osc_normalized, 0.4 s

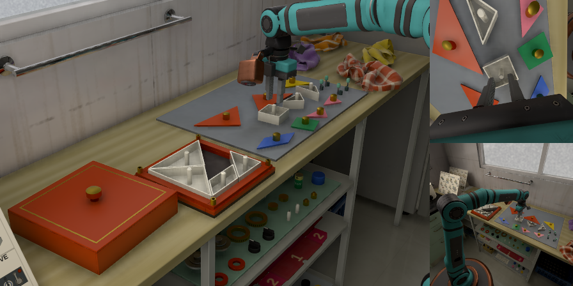R 692 -235 882, 0 0 -100, -99 15 0, 28. Base. Camera -25 1103 1507, 51 -73 -46, -82 -57 1

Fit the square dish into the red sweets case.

[0.000, 0.003, -0.006, 0.000, 0.000, 0.000, 0.49, 0.000, 0.000, 0.000]
